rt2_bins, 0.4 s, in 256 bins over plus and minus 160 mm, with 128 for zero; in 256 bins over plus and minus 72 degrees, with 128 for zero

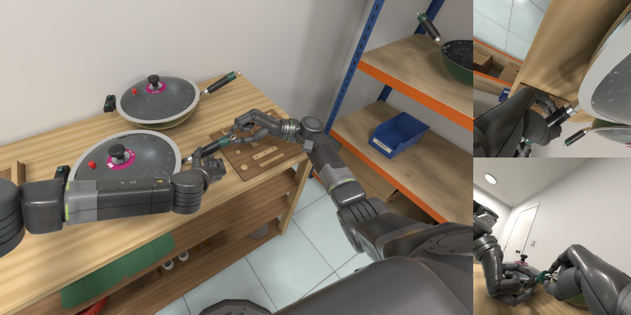R 513 -205 153, 15 88 -45, 44 35 83, 6, tips 15 31 124, 15 60 126, 6 43 74, -10 40 66, -21 39 60. L 520 -111 106, 97 -25 -2, 13 44 89, 24, tips 15 -27 124, 24 -66 125, 7 -65 125, -10 -43 55, -22 -42 51. Base. Head -22 50. Camera 64 -31 632, 59 -24 -77, -38 -93 0

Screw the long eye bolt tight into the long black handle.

0 128 127 128 129 145 119 255 128 132 128 129 122 127 128 128 128 128 128 128 128 128 128 128 128 128 128 128 128 231 128 128 128 128 128 128 128 128 128 128 128 128 128 128 128 128 128 128 128 128
